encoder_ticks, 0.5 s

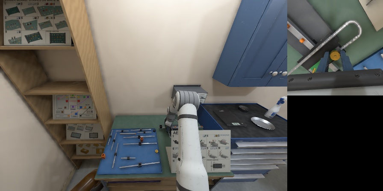R joints 10 49 92 0 38 115, 638 -102 875, 0 0 -100, -82 58 0, 28. Torso joints 564. Base. Camera 14 148 1619, 86 -2 -51, -2 -100 0
2162,2609,3100,2049,2481,3360,28,564,0,0,2048

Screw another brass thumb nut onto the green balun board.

2148,2575,3113,2048,2503,3344,31,564,0,0,2048
